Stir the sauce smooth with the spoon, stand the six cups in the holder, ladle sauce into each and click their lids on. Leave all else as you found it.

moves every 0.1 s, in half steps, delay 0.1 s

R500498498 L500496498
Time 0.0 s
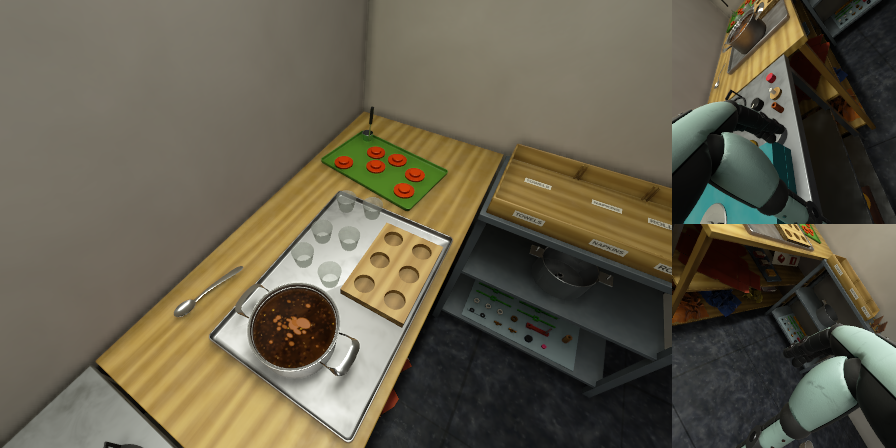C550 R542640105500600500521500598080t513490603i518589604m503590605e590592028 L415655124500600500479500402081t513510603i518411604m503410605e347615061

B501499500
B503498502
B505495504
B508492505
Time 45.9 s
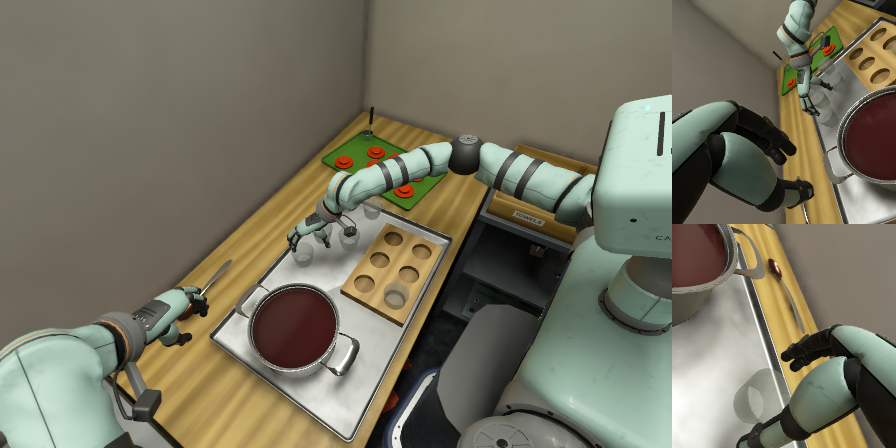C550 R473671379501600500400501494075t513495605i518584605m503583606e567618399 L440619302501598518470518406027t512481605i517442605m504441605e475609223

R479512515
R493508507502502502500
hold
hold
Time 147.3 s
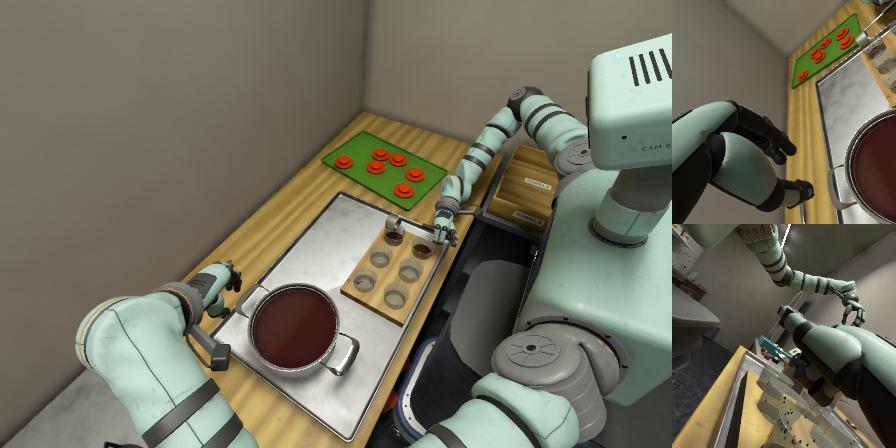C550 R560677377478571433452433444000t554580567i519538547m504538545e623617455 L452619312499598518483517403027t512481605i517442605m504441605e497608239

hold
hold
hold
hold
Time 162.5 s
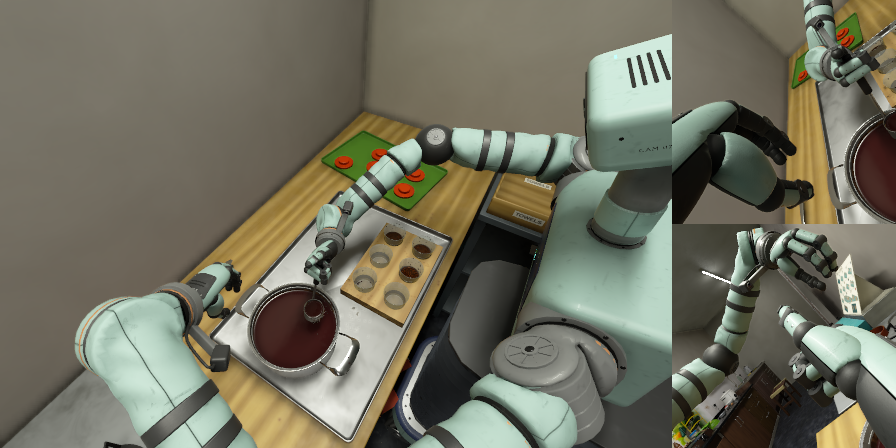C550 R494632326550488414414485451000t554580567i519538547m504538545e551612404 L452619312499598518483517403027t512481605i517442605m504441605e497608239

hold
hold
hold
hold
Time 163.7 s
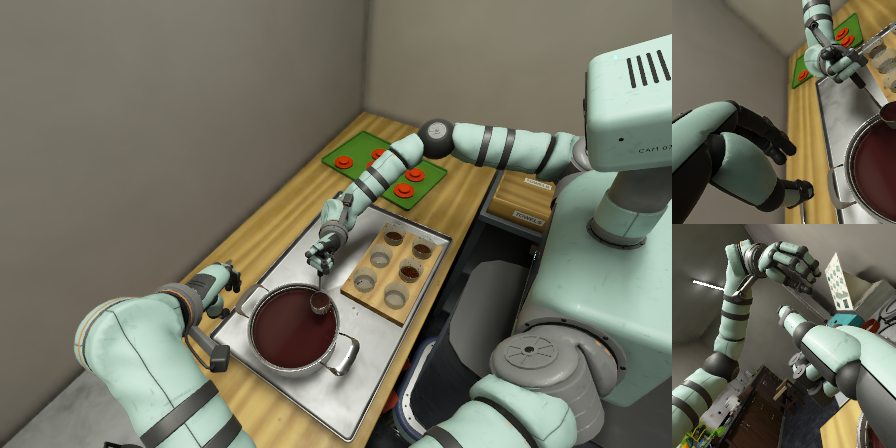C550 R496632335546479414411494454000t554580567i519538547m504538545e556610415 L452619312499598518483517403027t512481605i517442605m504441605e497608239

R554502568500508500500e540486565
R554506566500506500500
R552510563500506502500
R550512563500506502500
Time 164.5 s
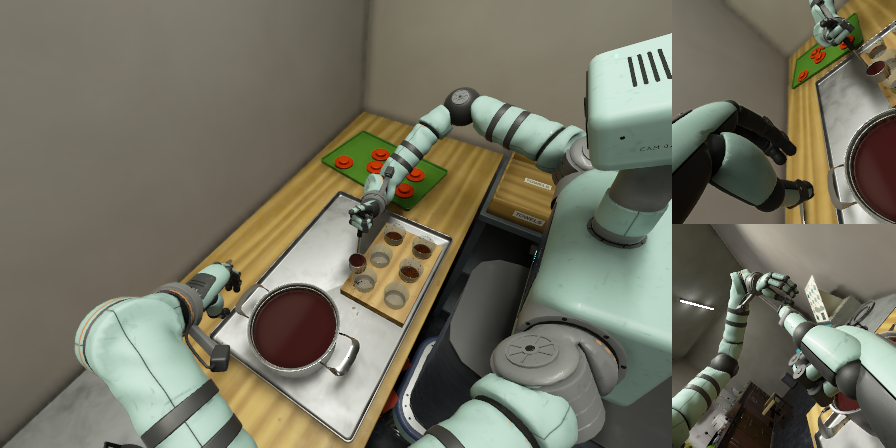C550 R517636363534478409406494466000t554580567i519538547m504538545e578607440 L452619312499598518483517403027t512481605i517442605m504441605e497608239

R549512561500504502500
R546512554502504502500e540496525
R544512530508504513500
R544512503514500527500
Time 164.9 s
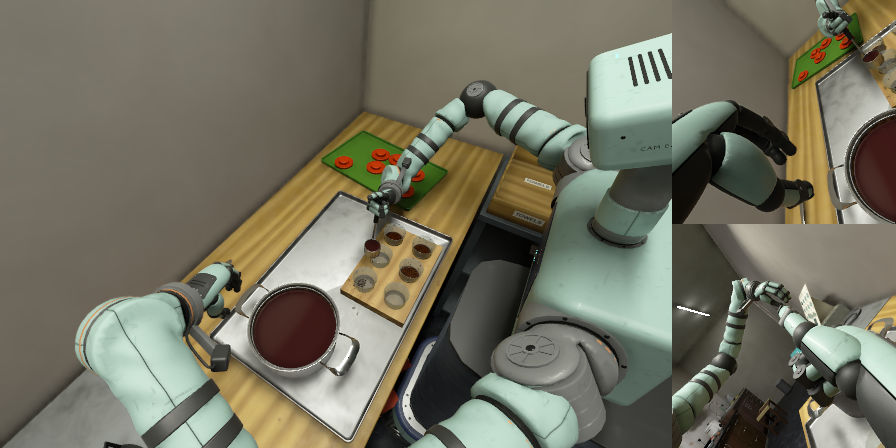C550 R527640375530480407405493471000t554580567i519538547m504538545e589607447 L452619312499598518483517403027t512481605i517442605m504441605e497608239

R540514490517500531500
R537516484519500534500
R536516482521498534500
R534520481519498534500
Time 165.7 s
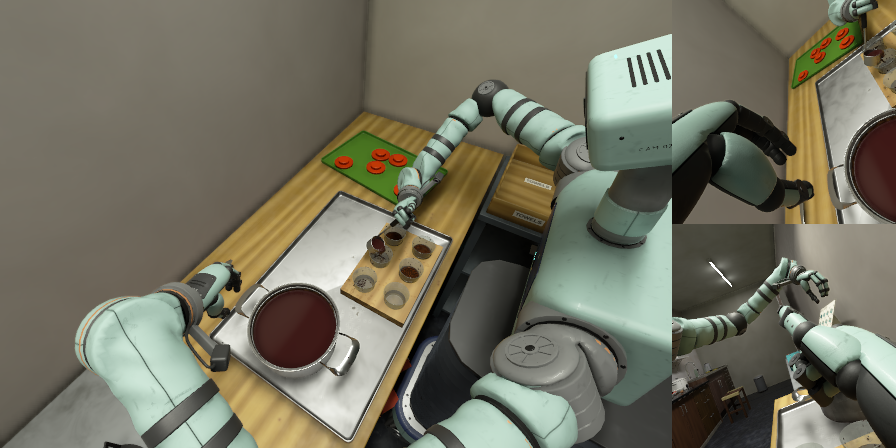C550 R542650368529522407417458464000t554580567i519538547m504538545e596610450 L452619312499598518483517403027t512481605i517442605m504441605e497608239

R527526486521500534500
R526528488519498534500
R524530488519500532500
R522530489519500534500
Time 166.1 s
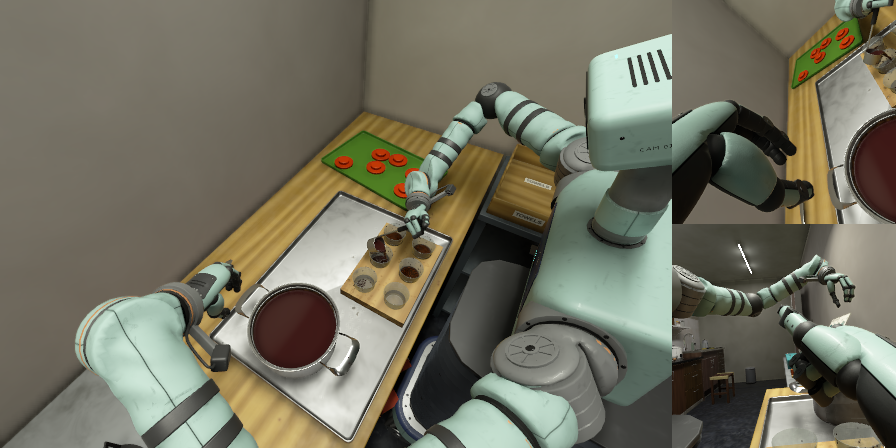C550 R548659365520545413431443455000t554580567i519538547m504538545e600613451 L452619312499598518483517403027t512481605i517442605m504441605e497608239

R520532491519500534500e506512501
R518534491519500532500
R515536492519500532500
R513536494521498534500
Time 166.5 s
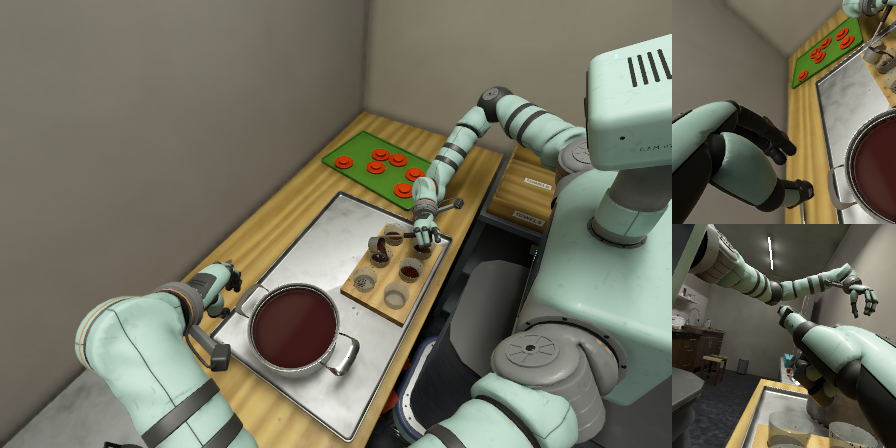C550 R551666363509558419444436448000t554580567i519538547m504538545e602616452 L452619312499598518483517403027t512481605i517442605m504441605e497608239

R509536495521500532500
R507534497517500529500
R506526499514500525500
R504516501509500518500
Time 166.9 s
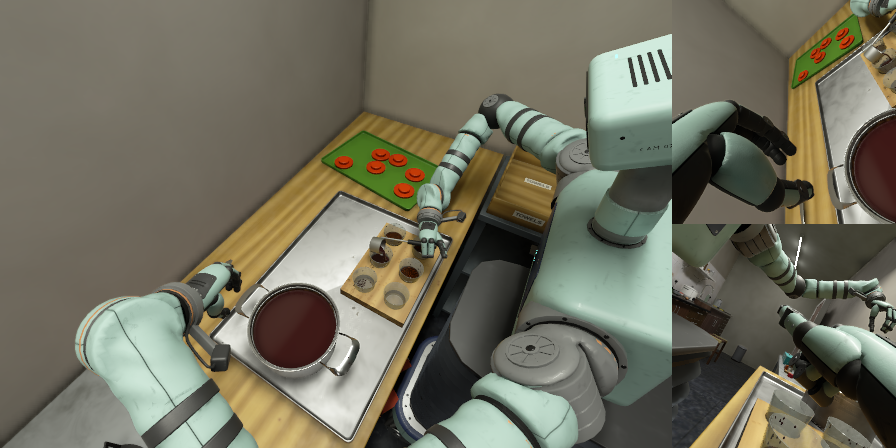C550 R552675363494569428460433438000t554580567i519538547m504538545e604621452 L452619312499598518483517403027t512481605i517442605m504441605e497608239

R504506501505500509500
hold
hold
hold
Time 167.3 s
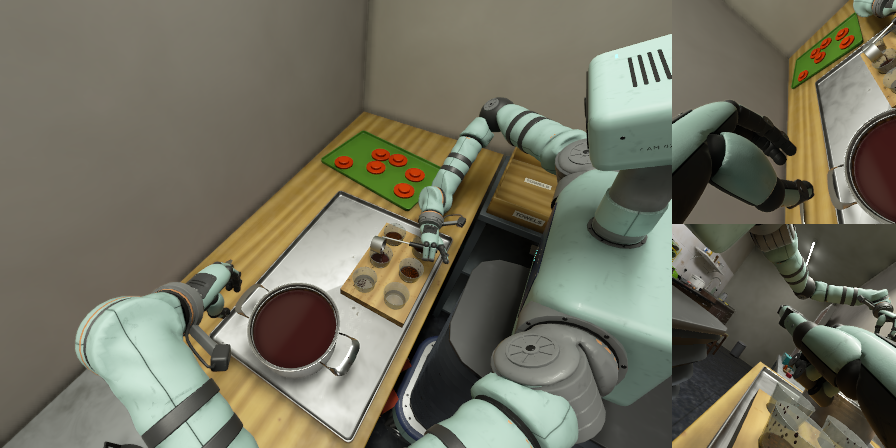C550 R552677363490571431464432436000t554580567i519538547m504538545e605622452 L452619312499598518483517403027t512481605i517442605m504441605e497608239

hold
R500498498
hold
hold
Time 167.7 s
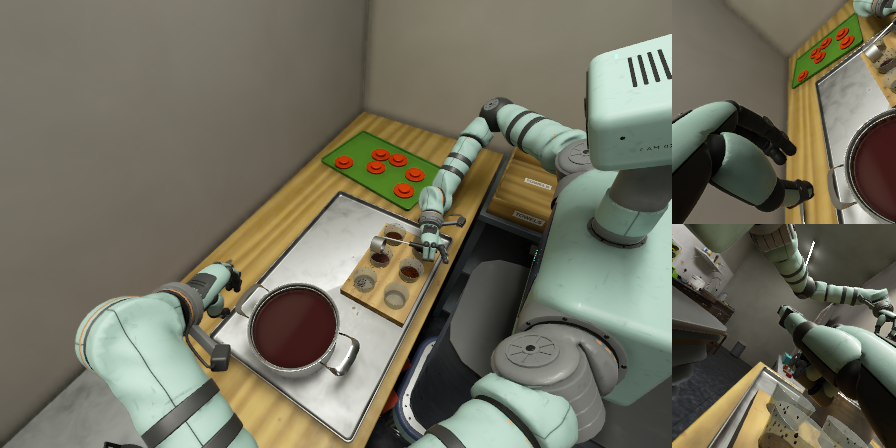C550 R551677363490571431463432436000t554580567i519538547m504538545e605622452 L452619312499598518483517403027t512481605i517442605m504441605e497608239

hold
hold
hold
hold
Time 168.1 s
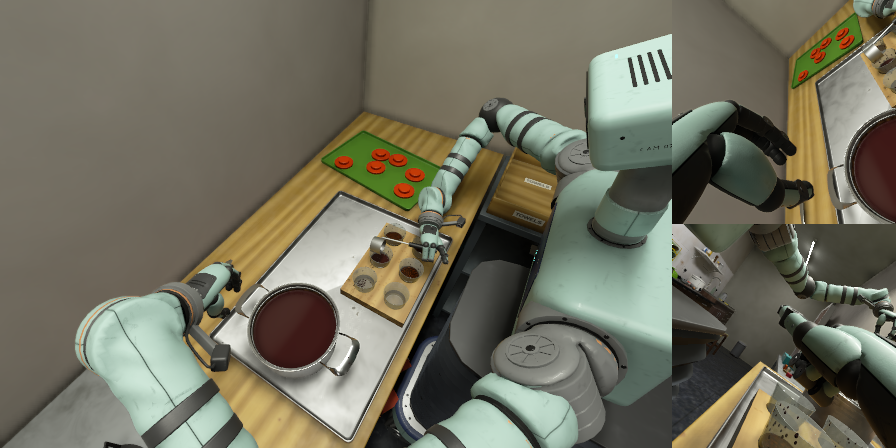C550 R551677363490571431463432436000t554580567i519538547m504538545e605622452 L452619312499598518483517403027t512481605i517442605m504441605e497608239

hold
hold
hold
hold
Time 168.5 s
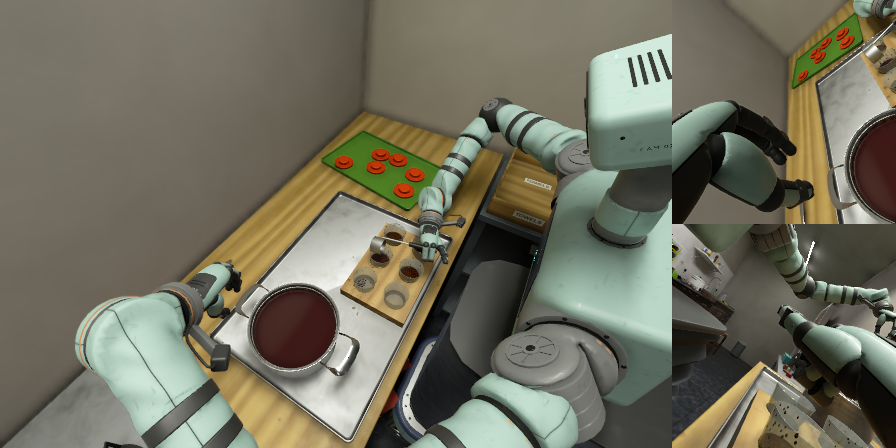C550 R551677363490571431463432436000t554580567i519538547m504538545e605622452 L452619312499598518483517403027t512481605i517442605m504441605e497608239

hold
R502482500497500491500
R502466502491500482500
R498452502486500475500
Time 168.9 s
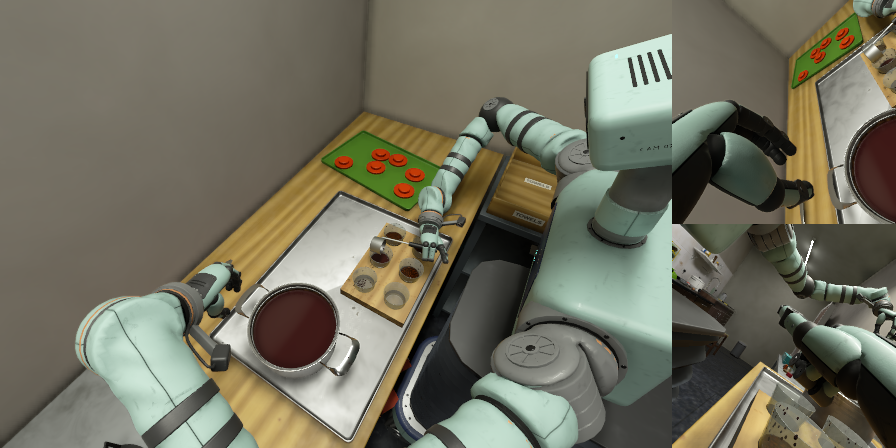C550 R551675363493570429460433437000t554580567i519538547m504538545e604620452 L452619312499598518483517403027t512481605i517442605m504441605e497608239

R496444501483500471500
R490440498483498469500
R481442493483498469500
R465446476483498471500
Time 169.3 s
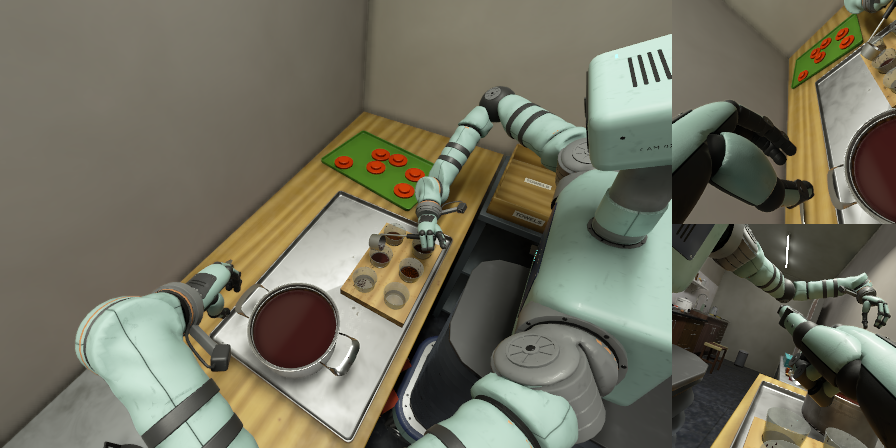C550 R550663362509561421446436445000t554580567i519538547m504538545e600612451 L452619312499598518483517403027t512481605i517442605m504441605e497608239

R454448460483494471500
R443450452485494469500
R436450449485494469500
R432450446483494469500
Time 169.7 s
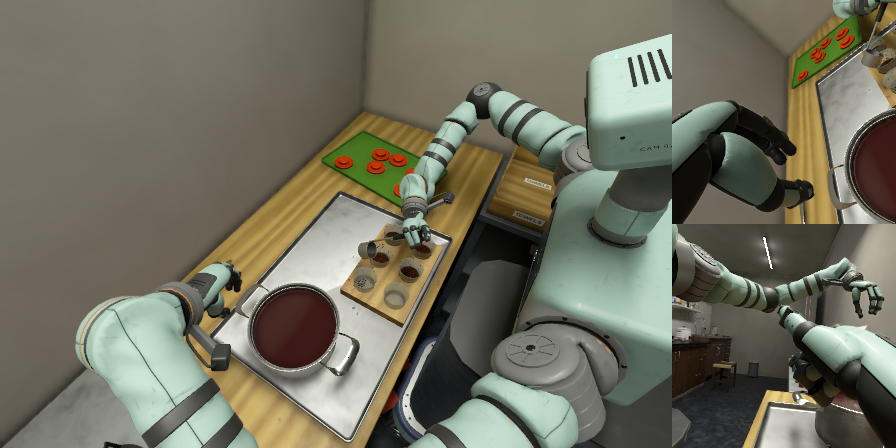C550 R539651353525546415433445450000t554580567i519538547m504538545e585609444 L452619312499598518483517403027t512481605i517442605m504441605e497608239

R432452446483494469500
R430454448485494469500
R425458449485494469500
R422466444485494469500
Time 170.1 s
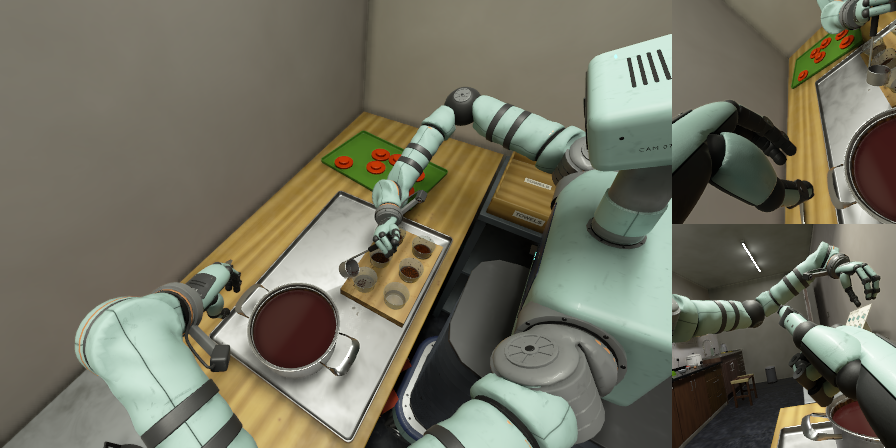C550 R523641342540527412424457452000t554580567i519538547m504538545e568607432 L452619312499598518483517403027t512481605i517442605m504441605e497608239

R418474442485494469500
R417486439487494469500
R421498440489494472500
R438522459490496474500
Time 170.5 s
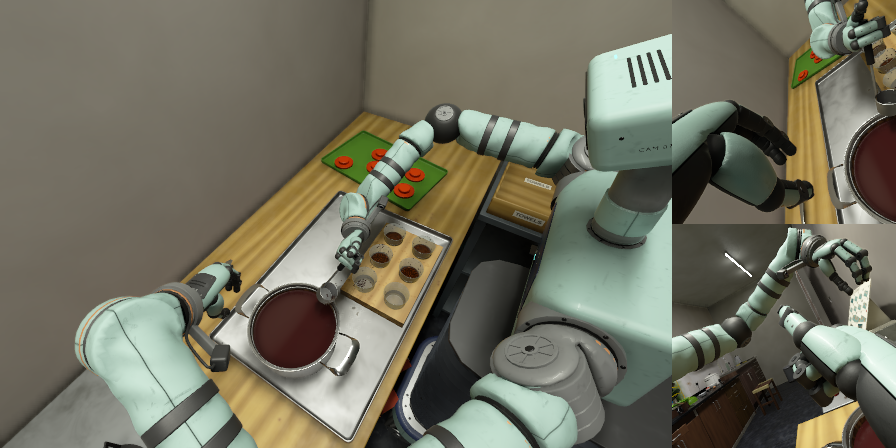C550 R504636329550506414418471450000t554580567i519538547m504538545e554611411 L452619312499598518483517403027t512481605i517442605m504441605e497608239

R461544481493500479500
R476556496495502481500
R485560506494502485500
R491550507496502489500
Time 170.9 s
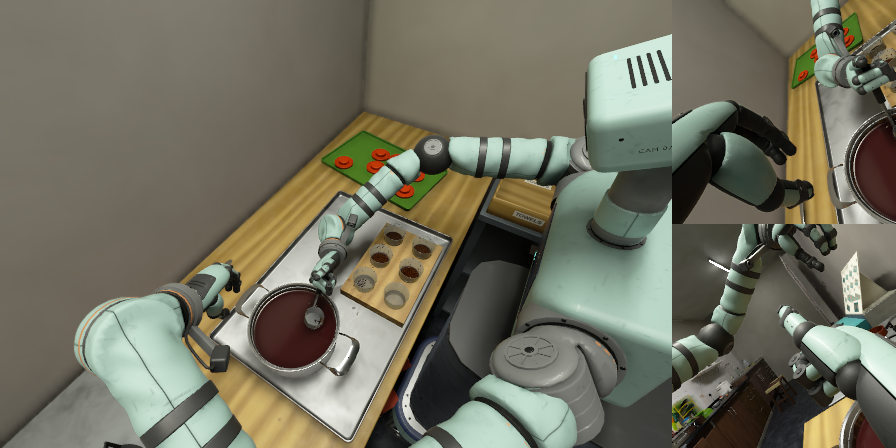C550 R495647325552492415415482450000t554580567i519538547m504538545e551623400 L452619312499598518483517403027t512481605i517442605m504441605e497608239

R495534503497502491500
R500516500
R504500501
R504484501
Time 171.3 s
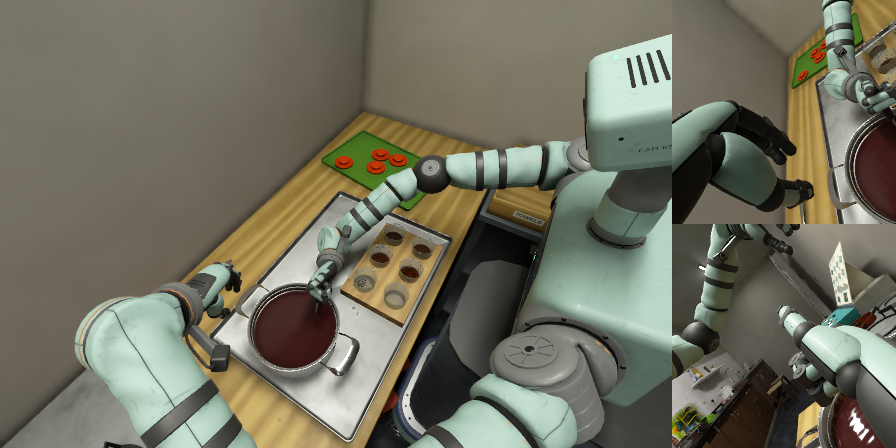C550 R494652325551489415414485451000t554580567i519538547m504538545e551628397 L452619312499598518483517403027t512481605i517442605m504441605e497608239

R504468503e495476503
R504454503
R504444501
R504440501
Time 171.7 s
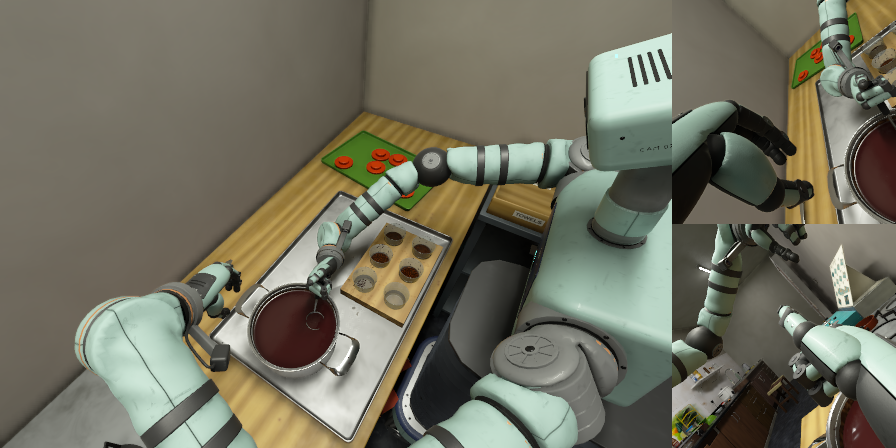C550 R494645326551489414414485451000t554580567i519538547m504538545e551620400 L452619312499598518483517403027t512481605i517442605m504441605e497608239

R504440501
R504450501
R504462501
R504478501
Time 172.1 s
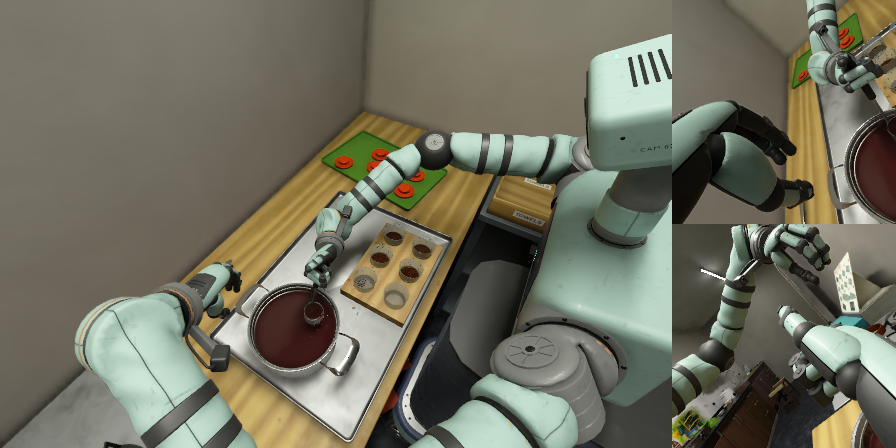C550 R494633326551489415414485451000t554580567i519538547m504538545e551613403 L452619312499598518483517403027t512481605i517442605m504441605e497608239

hold
hold
hold
hold
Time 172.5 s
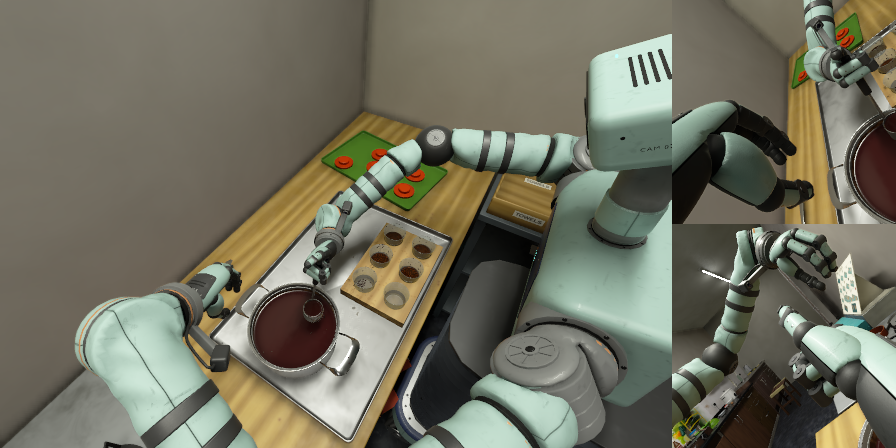C550 R494633326551489415414485451000t554580567i519538547m504538545e551612403 L452619312499598518483517403027t512481605i517442605m504441605e497608239

hold
hold
hold
hold
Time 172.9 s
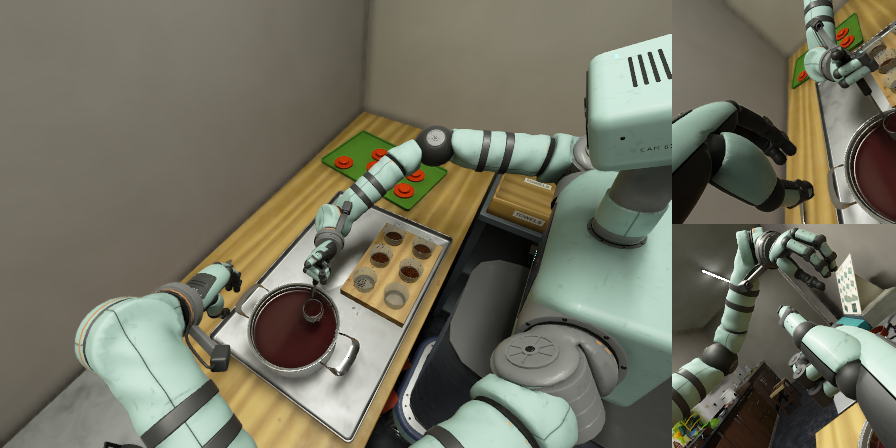C550 R494633326551489415414485451000t554580567i519538547m504538545e551612403 L452619312499598518483517403027t512481605i517442605m504441605e497608239

hold
hold
R503494505497500493500
R506492511496500487500
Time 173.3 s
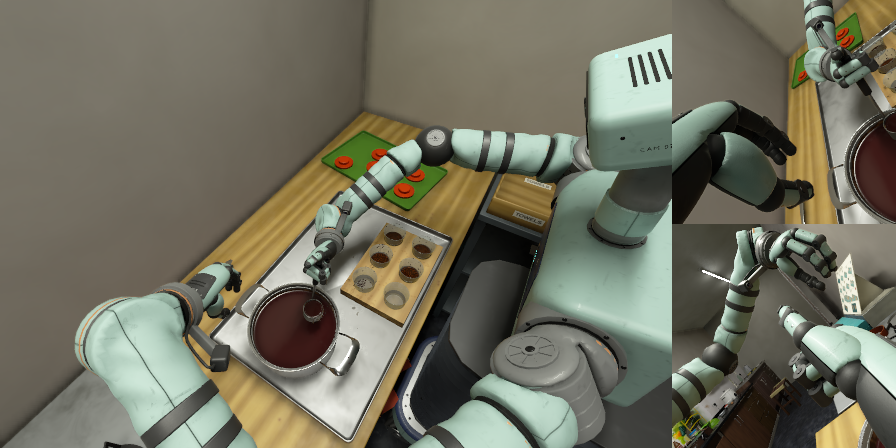C550 R494632326551488415414486451000t554580567i519538547m504538545e551612404 L452619312499598518483517403027t512481605i517442605m504441605e497608239

R517494521494498485500
R532494528495496483500
R553496533496494489500
R571498536498490498500
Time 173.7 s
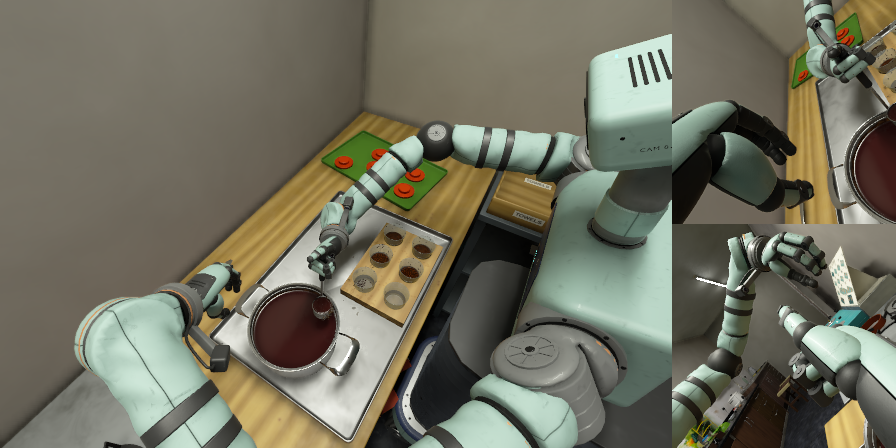C550 R498632331550479416414494450000t554580567i519538547m504538545e554611412 L452619312499598518483517403027t512481605i517442605m504441605e497608239

R577502535500490500500e524484549
R575508535500490500500e525488543
R571514534500490502500e526498539
R572516532500490502500
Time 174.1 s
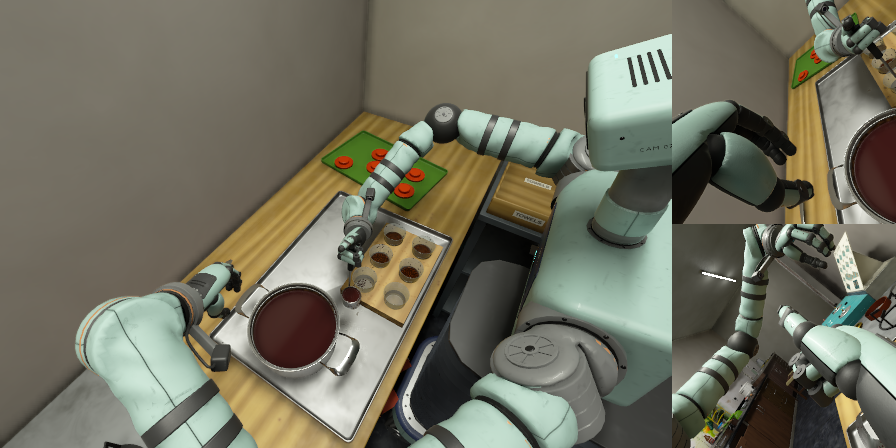C550 R514633338555478419417495445000t554580567i519538547m504538545e561608423 L452619312499598518483517403027t512481605i517442605m504441605e497608239

R572518532500492500500
R572518532500492502500
R568518530501490506500
R563516523502492512500
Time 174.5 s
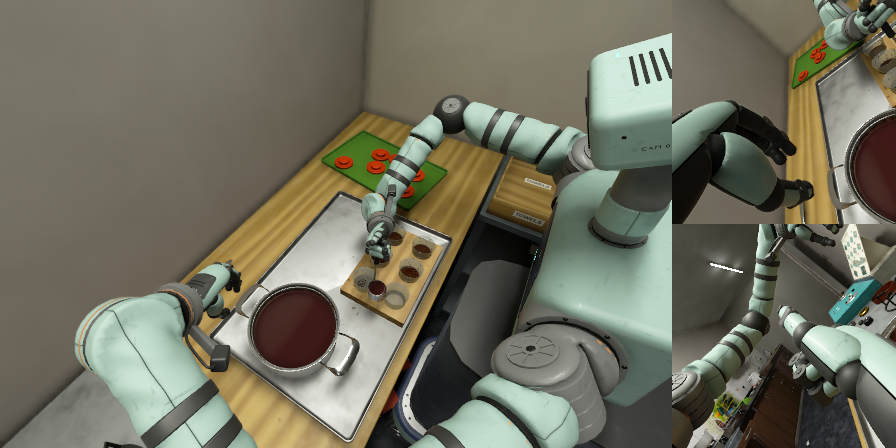C550 R529638345559478422420494440000t554580567i519538547m504538545e568608431 L452619312499598518483517403027t512481605i517442605m504441605e497608239

R555514511502494523500
R547514500505496531500
R541514495506498536500
R539516494506500537500
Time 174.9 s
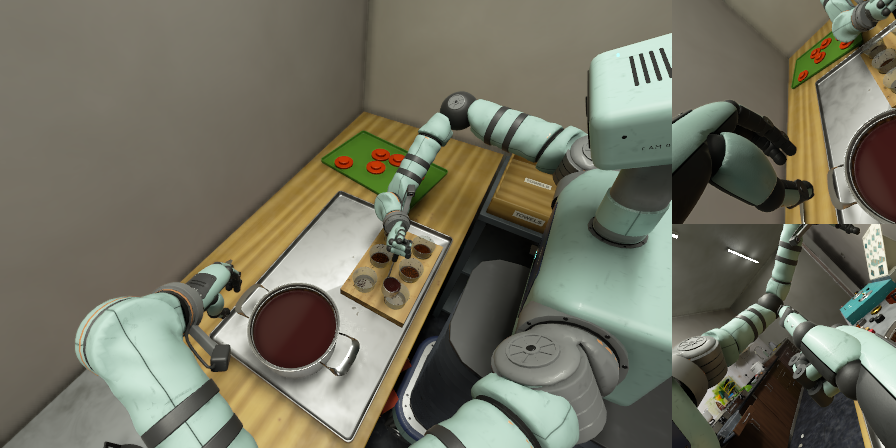C550 R541642347564492424424482438000t554580567i519538547m504538545e572609435 L452619312499598518483517403027t512481605i517442605m504441605e497608239

R539518496506500537500
R537520496506498537500
R535522496506498537500
R535522496506500537500
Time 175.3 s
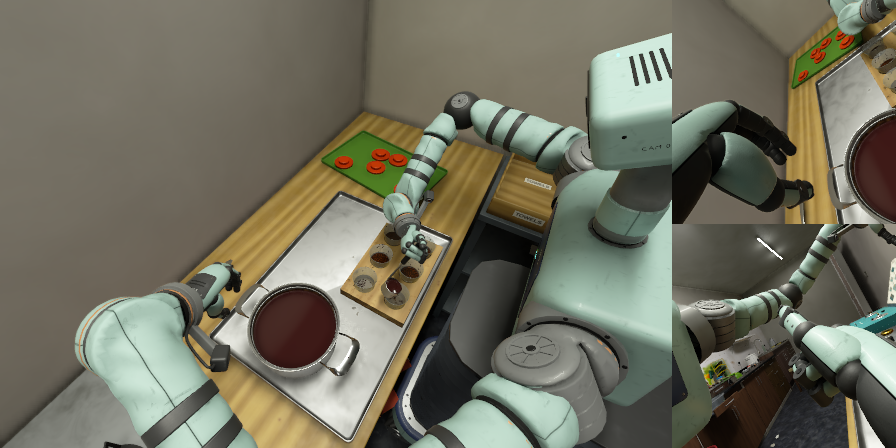C550 R548648346564514424432465436000t554580567i519538547m504538545e576611438 L452619312499598518483517403027t512481605i517442605m504441605e497608239

R533524495506500537500
R531524497506500537500
R529526497506500536500
R527528496506498536500
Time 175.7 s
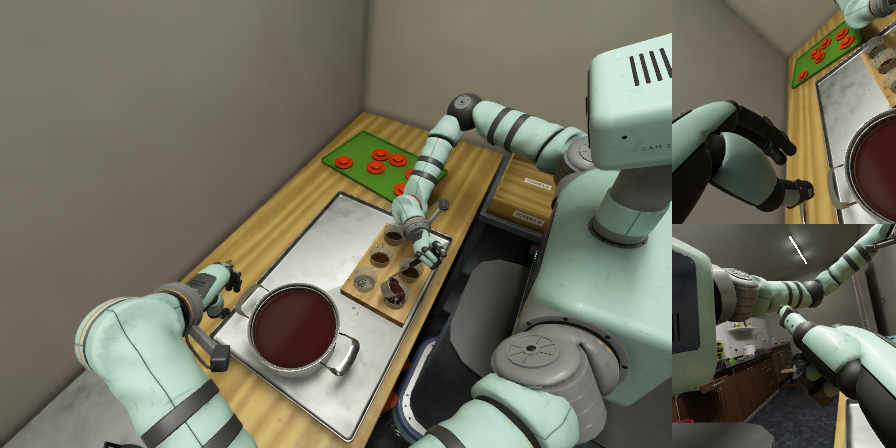C550 R555654345556534425443450435000t554580567i519538547m504538545e579614441 L452619312499598518483517403027t512481605i517442605m504441605e497608239

R527528496506498537500e507508505
R523530498506500537500
R520532499506500536500
R518534499506500536500
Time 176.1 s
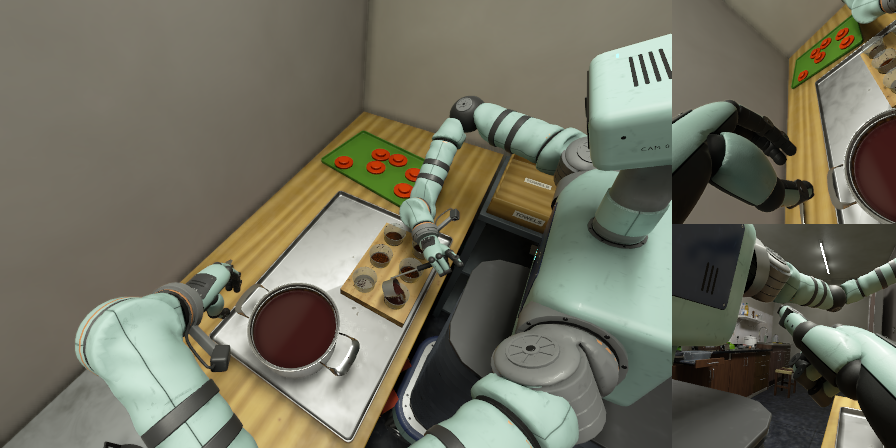C550 R559662344545552427459439432000t554580567i519538547m504538545e582617442 L452619312499598518483517403027t512481605i517442605m504441605e497608239

R516534499506500537500
R514534498506500537500
R512534500506500536500
R508532499507500534500
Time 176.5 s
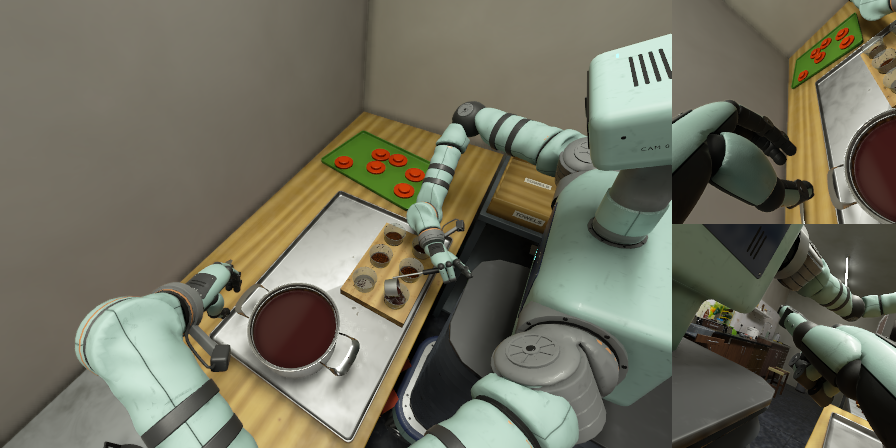C550 R562671343528565429477433429000t554580567i519538547m504538545e585622443 L452619312499598518483517403027t512481605i517442605m504441605e497608239

R506526499506500527500
R504516501503500519500
R502506500
R502500500502500502500
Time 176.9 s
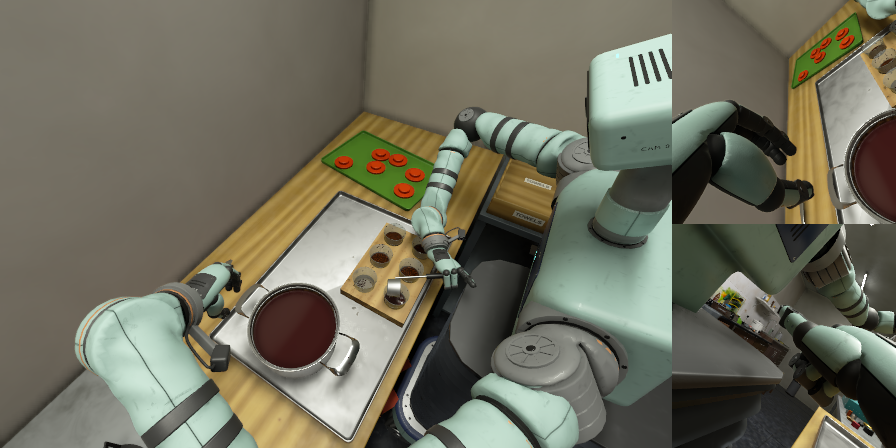C550 R562677343516571431488432427000t554580567i519538547m504538545e586625444 L452619312499598518483517403027t512481605i517442605m504441605e497608239

hold
hold
hold
hold
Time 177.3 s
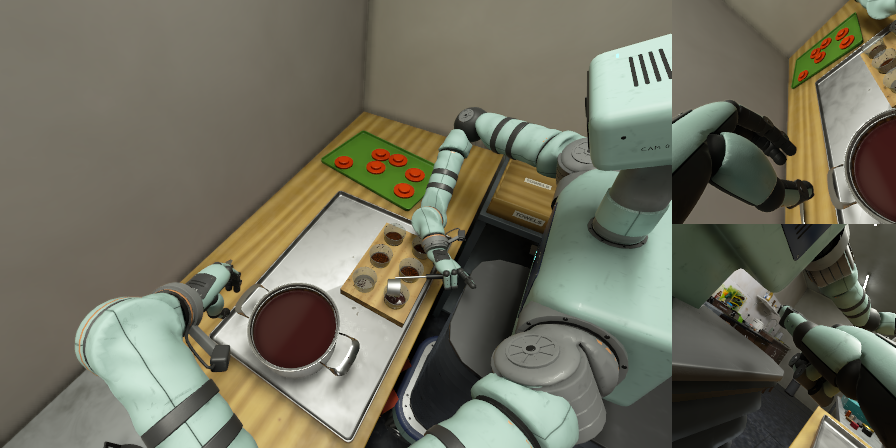C550 R562677343516571432489433427000t554580567i519538547m504538545e586624444 L452619312499598518483517403027t512481605i517442605m504441605e497608239

R502482502497500491500
R500466502497500481500
R498454500496500473500
R494444499493500466500
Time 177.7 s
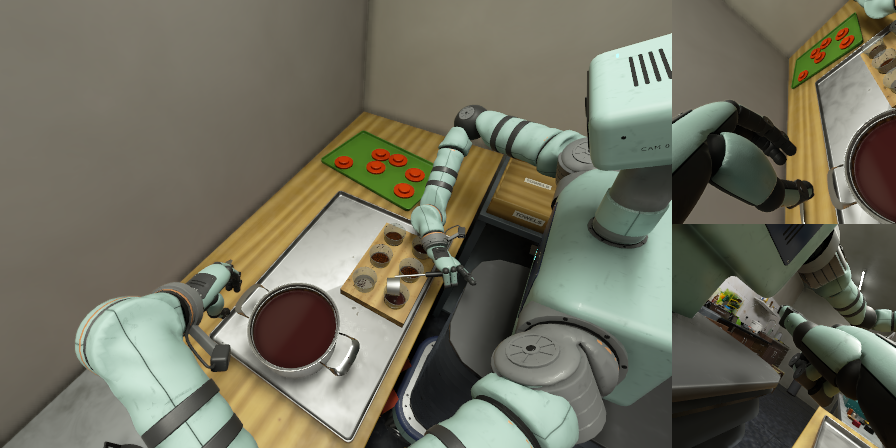C550 R562672344523568431482433428000t554580567i519538547m504538545e585620444 L452619312499598518483517403027t512481605i517442605m504441605e497608239

R486440498494500464500
R476440496494500464500
R458444487492502464500
R443446478492506464500
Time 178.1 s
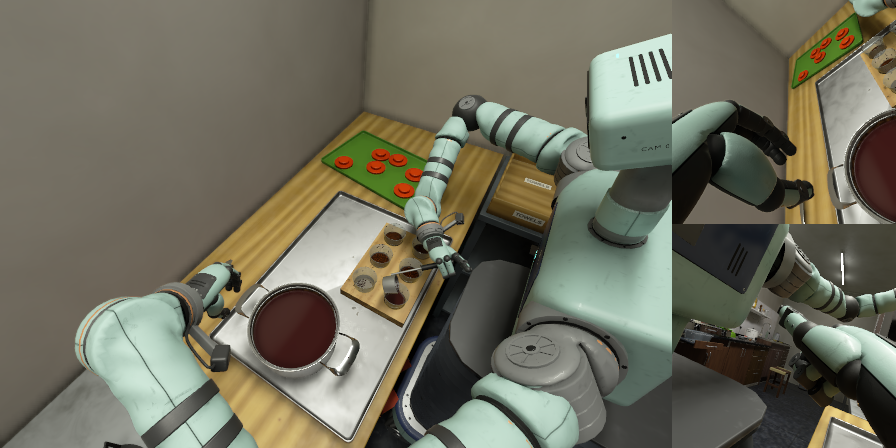C550 R556658342542554427461438432000t554580567i519538547m504538545e580614441 L452619312499598518483517403027t512481605i517442605m504441605e497608239

R433448475491506466500
R427450476491506466500
R423450475491508466500
R423450475493508466500
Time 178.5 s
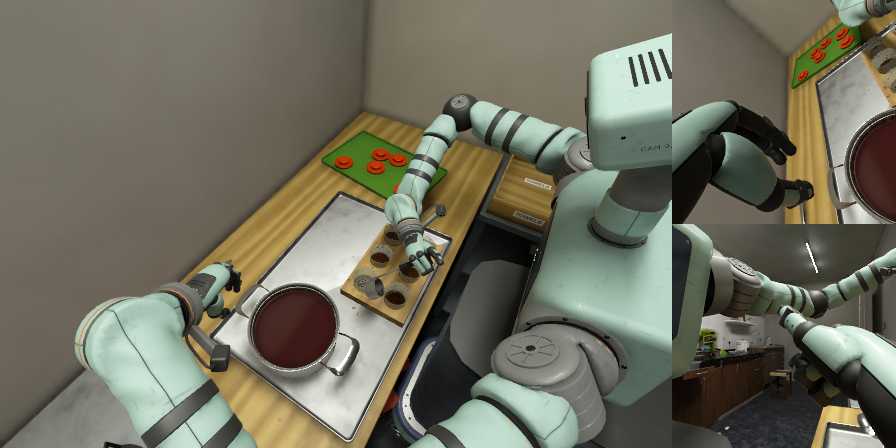C550 R542648337551539423445446436000t554580567i519538547m504538545e570610434 L452619312499598518483517403027t512481605i517442605m504441605e497608239

R419454474494508464500
R415460474492508464500
R409470473491508468500
R405478472491510470500
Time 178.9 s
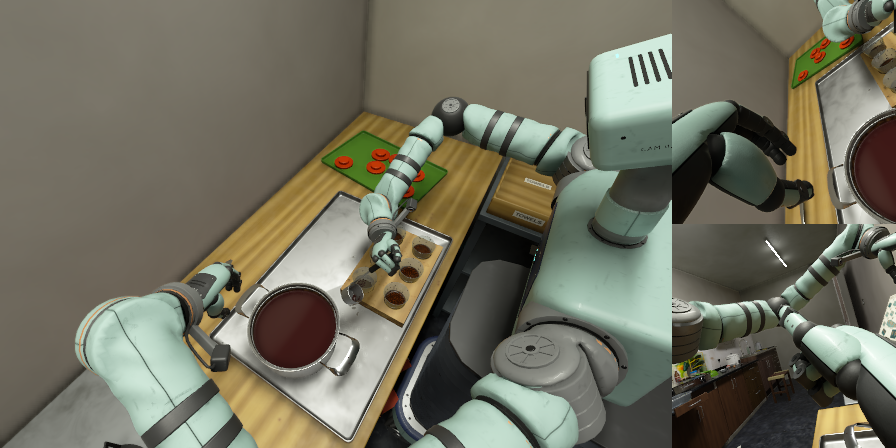C550 R520637331556517419428462442000t554580567i519538547m504538545e561609423 L452619312499598518483517403027t512481605i517442605m504441605e497608239

R401486471491510470500
R405498472492510472500
R428522480494510477500
R451544492493506479500
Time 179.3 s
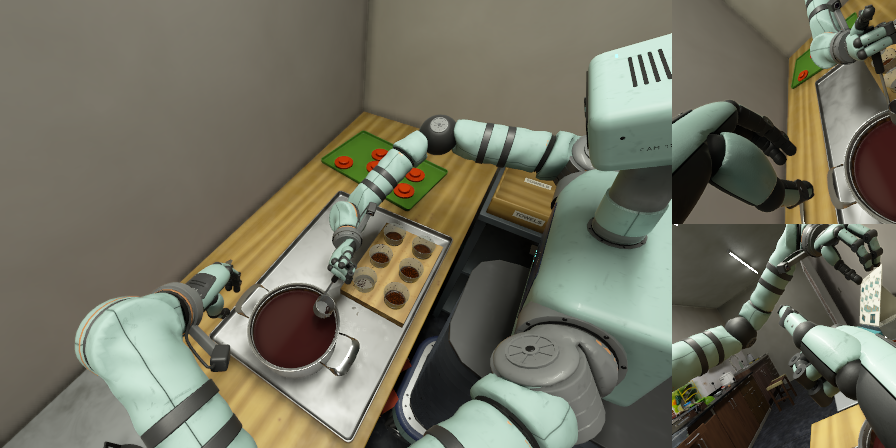C550 R502636325554502416419474448000t554580567i519538547m504538545e553615407 L452619312499598518483517403027t512481605i517442605m504441605e497608239

R469558501493504481500
R483562503494504485500
R491550505498502489500
R495532503499502492500
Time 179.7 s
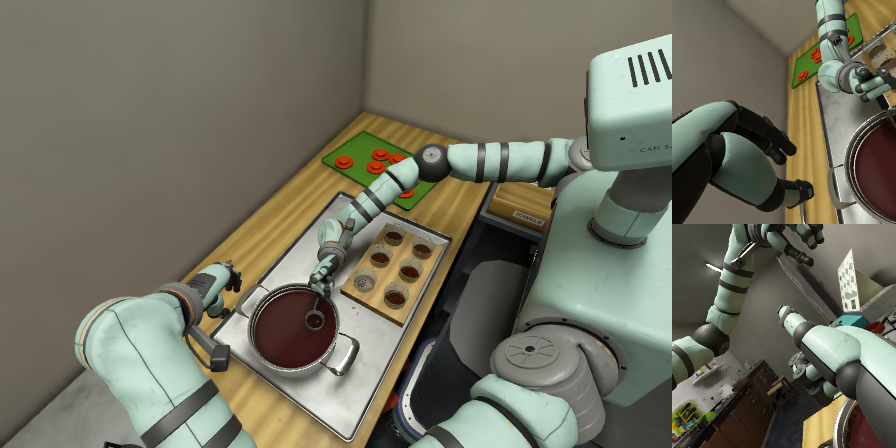C550 R495648325551491415415483450000t554580567i519538547m504538545e552626399 L452619312499598518483517403027t512481605i517442605m504441605e497608239

R500514502
R504500501
R504484501
R504470501
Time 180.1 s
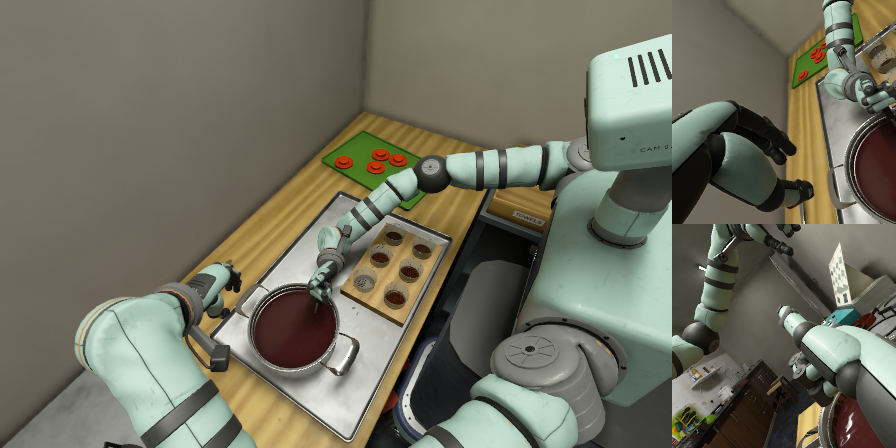C550 R494651326551489415414485451000t554580567i519538547m504538545e552627398 L452619312499598518483517403027t512481605i517442605m504441605e497608239

R504456501
R504444501e494458511
R504438501
R506440501
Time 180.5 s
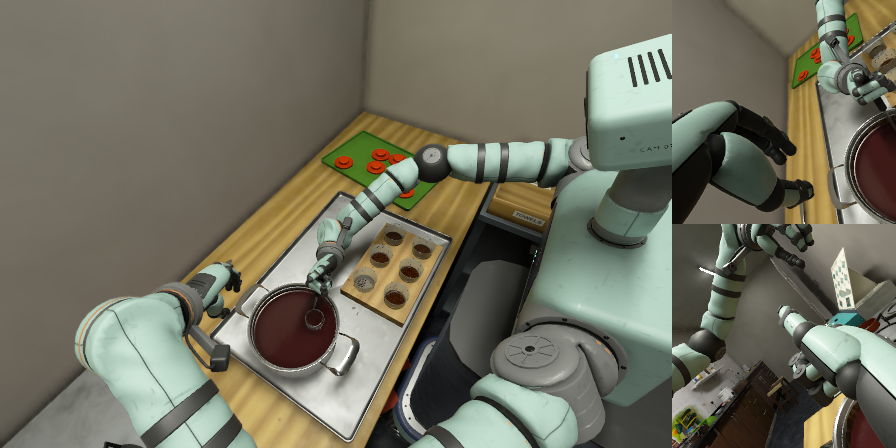C550 R494640326550489414414485451000t554580567i519538547m504538545e551618402 L452619312499598518483517403027t512481605i517442605m504441605e497608239

R506452501
R504462501
R502478502
R504492501
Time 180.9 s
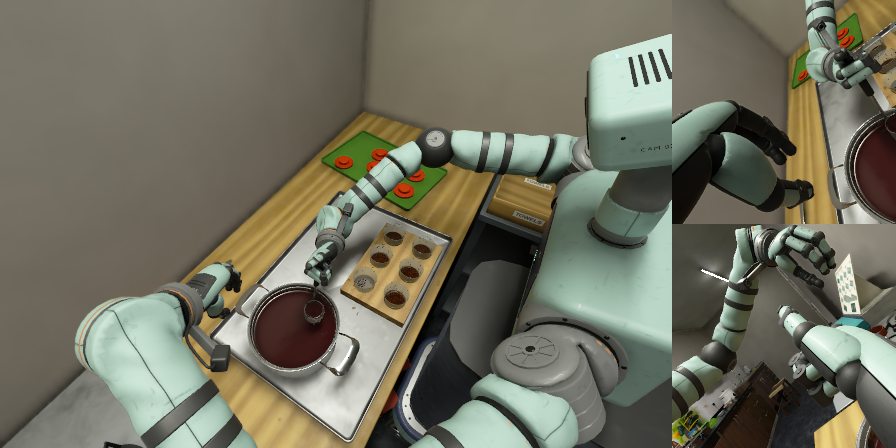C550 R494632326550489414414485451000t554580567i519538547m504538545e551613404 L452619312499598518483517403027t512481605i517442605m504441605e497608239

hold
R504496501
hold
hold
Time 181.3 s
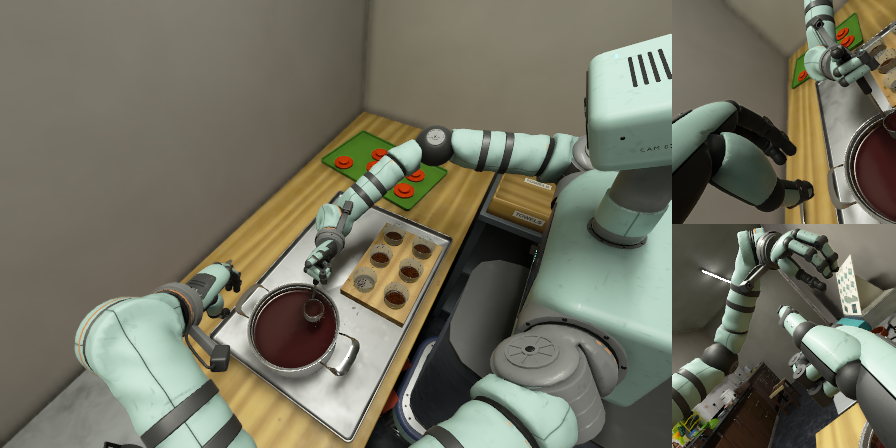C550 R494632326551489414414485451000t554580567i519538547m504538545e551613404 L452619312499598518483517403027t512481605i517442605m504441605e497608239

hold
R506496501
hold
hold
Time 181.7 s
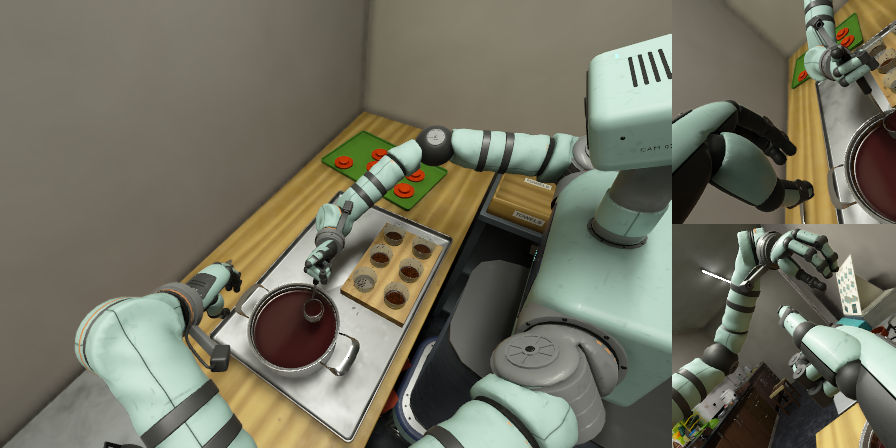C550 R494632326551489414414485451000t554580567i519538547m504538545e552613405 L452619312499598518483517403027t512481605i517442605m504441605e497608239

hold
hold
hold
hold
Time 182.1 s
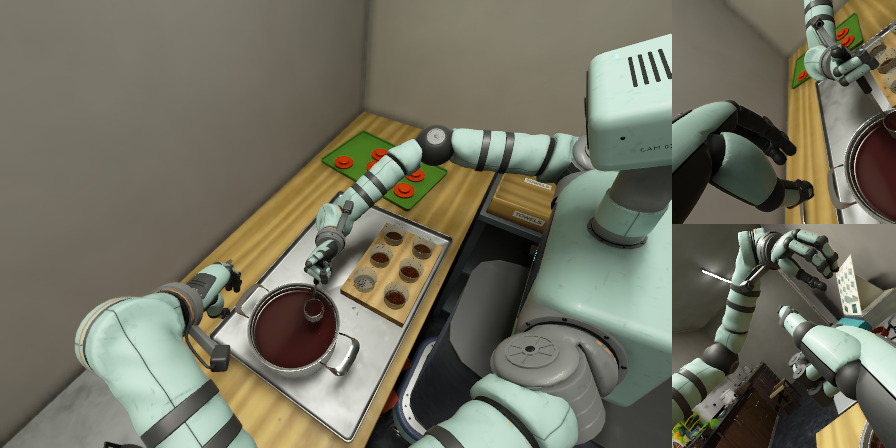C550 R494632326551489414414485451000t554580567i519538547m504538545e552613405 L452619312499598518483517403027t512481605i517442605m504441605e497608239

hold
hold
hold
hold
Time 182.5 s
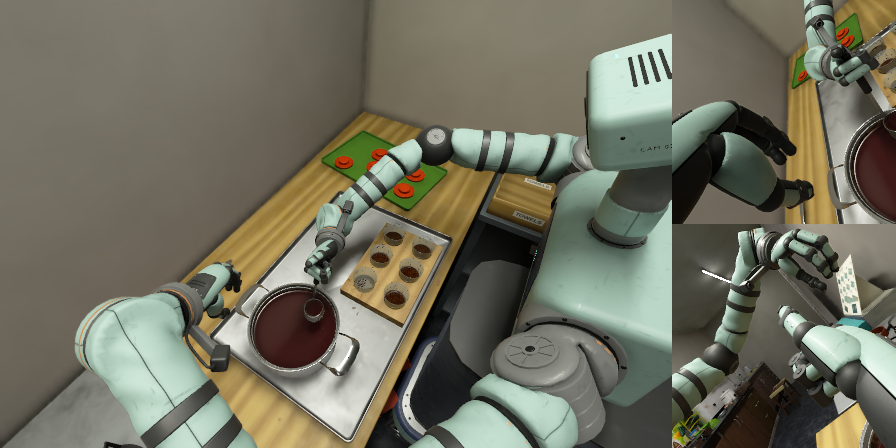C550 R494632326551489414414485451000t554580567i519538547m504538545e552613405 L452619312499598518483517403027t512481605i517442605m504441605e497608239

R501496508497500495500
R501494518496500489500
R507494532495500483500
R515496545493500481500
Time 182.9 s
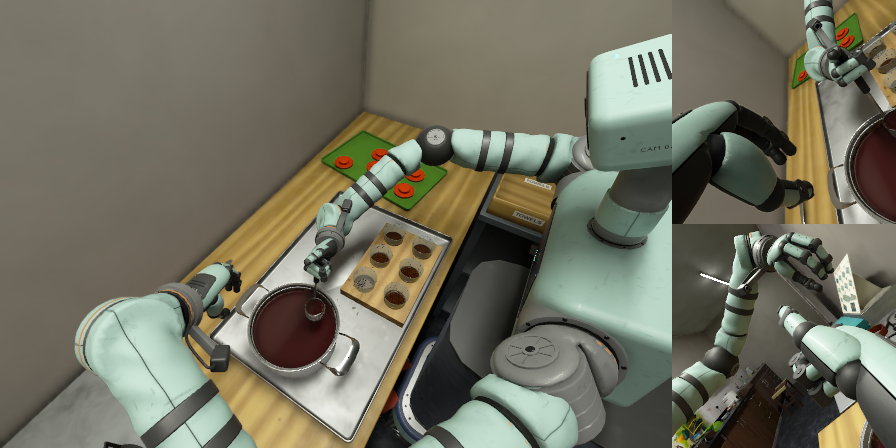C550 R494632328550484415413489451000t554580567i519538547m504538545e553613407 L452619312499598518483517403027t512481605i517442605m504441605e497608239

R533498558
R550498565498502498500
R554504564
R555512562
